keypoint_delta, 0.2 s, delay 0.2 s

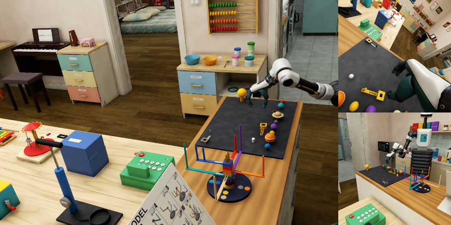R 343 743 1389, -1 100 1, -87 -1 50, 50, tips 15 15 124, 24 80 126, 7 80 125, -10 40 66, -22 39 60. Base. Camera 894, -6 46 88, 99 13 0

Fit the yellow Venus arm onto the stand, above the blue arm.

R532573512500499509500499487t500500500i500501500m500500500r500500500l500500500 B500500500
